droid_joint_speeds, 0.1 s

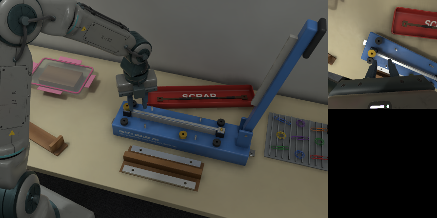R joints -18 25 -33 114 18 46 113, 502 -68 118, 0 0 -100, 66 -75 0, 30. Torso joints 497. Base. Camera -138 -466 951, 60 29 -75, 45 -89 2

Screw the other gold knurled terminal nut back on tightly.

[0.62, -0.05, 0.47, -0.05, -0.26, -0.02, -2.09, 0.72, 0.000, 0.000, 0.000, 0.00]
